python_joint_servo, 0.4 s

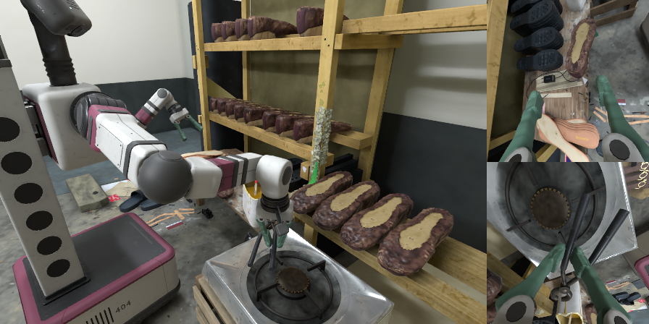R joints -16 80 104 79 -72 154, 311 -534 96, 9 4 -100, -57 82 -1, 11. L joints 40 23 93 62 -103 -61, 556 169 190, 22 -61 -76, -97 -4 -24, 90. Torso joints 303. Camera -128 -866 558, 65 65 -40, 70 -71 -2
right.servo_j([-0.282, 1.404, 1.814, 1.386, -1.255, 2.692])
right.gripper.move(0.011)
left.servo_j([0.707, 0.399, 1.630, 1.075, -1.793, -1.059])
left.gripper.move(0.090)
torso.move(0.303)

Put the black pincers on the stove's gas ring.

right.servo_j([-0.383, 1.412, 1.697, 1.374, -1.212, 2.614])
right.gripper.move(0.000)
left.servo_j([0.706, 0.400, 1.631, 1.075, -1.793, -1.059])
